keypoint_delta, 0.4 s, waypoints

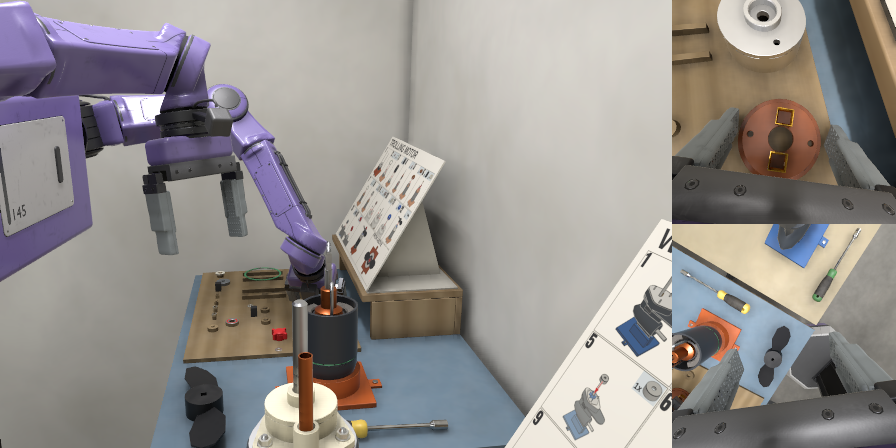R -163 200 686, 13 98 -12, -66 0 -75, 94. L -35 497 1180, 12 81 58, 98 0 -20, 94. Base. Camera 535, 0 26 97, 100 0 0

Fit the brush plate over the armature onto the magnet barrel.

R500500500 L499508500501499500501499500 B500500500
